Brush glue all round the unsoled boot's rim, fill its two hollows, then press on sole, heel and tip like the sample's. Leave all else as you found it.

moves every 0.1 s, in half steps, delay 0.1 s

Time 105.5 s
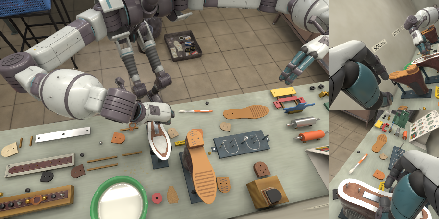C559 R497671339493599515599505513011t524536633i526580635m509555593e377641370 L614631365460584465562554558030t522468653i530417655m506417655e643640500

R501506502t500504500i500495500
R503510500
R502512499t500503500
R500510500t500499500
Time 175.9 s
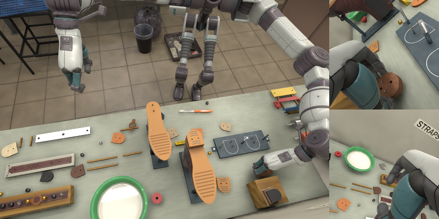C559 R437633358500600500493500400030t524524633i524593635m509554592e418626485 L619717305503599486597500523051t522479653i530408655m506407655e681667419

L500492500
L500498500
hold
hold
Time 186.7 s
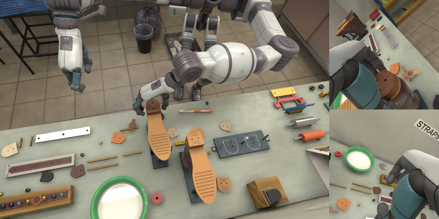C559 R437633358500600500493500400030t524524633i524593635m509554592e418626485 L495675356501599487598502519071t521488653i530396654m505397654e623643406

hold
L500504500
L503516497502500499500
L505518496
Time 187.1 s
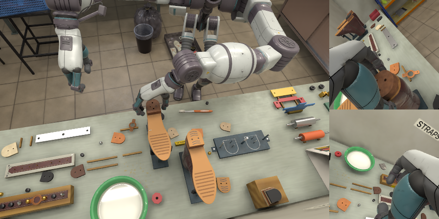C559 R437633358500600500493500400030t524524633i524593635m509554592e418626485 L495675356501599487598502519071t521488653i530396654m505397654e623643406

L502494496502500499500
L499464498
L498450501
L498452501
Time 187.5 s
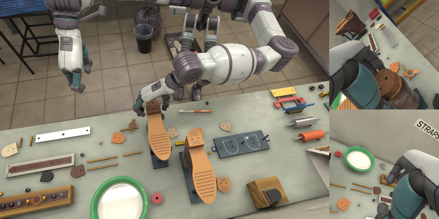C559 R437633358500600500493500400030t524524633i524593635m509554592e418626485 L495674355501599488598501519071t521488653i530396654m505397654e623643406

L500464500e495472504
L500478497e494478502
L500490497e496490501
L500496500e497496500
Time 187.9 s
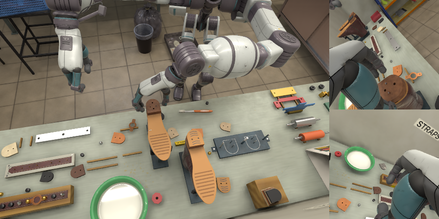C559 R437633358500600500493500400030t524524633i524593635m509554592e418626485 L495666356502599488598501519071t521488653i530396654m505397654e621638407

hold
hold
Lt500497500i500503500m500502500
Lt500495500i500506500m500505500
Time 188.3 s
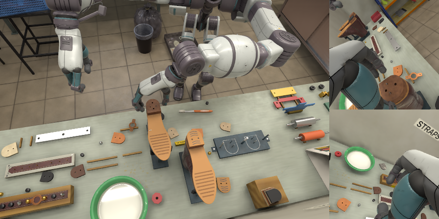C559 R437633358500600500493500400030t524524633i524593635m509554592e418626485 L495666356502599488598501519071t521488653i530396654m505397654e621638407

Lt500495500
L500500500502500499500t500495500i500505500m500505500
L500500500503500500500t500496500i500505500m500505500
L498498501504500502500t500496500m500505500
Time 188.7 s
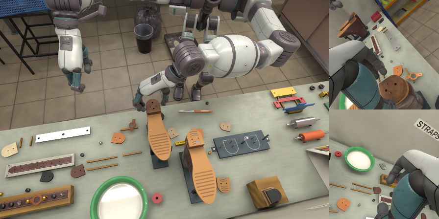C559 R437633358500600500493500400030t524524633i524593635m509554592e418626485 L495666356502599488598500519060t522483653i530402654m506402655e621638407

Lt500496500i500504500m500505500
L500498500504500499500t500496500i500504500m500505500
L500500500504500499500t500496500i500504500m500505500
L497500500504500502500t500496500i500504500m500505500
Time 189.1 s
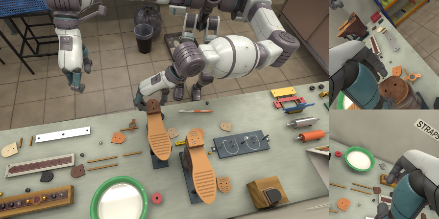C559 R437633358500600500493500400030t524524633i524593635m509554592e418626485 L495665356502600491598500519049t522478653i530408654m506408655e620638407

L498500501504500502500t500496500i500504500m500505500
L500498500t499496500i500504500m500505500
L500498500504500499500t499496500i500504500m500505500
L498498501506500500500t500496500i500504500m500505500
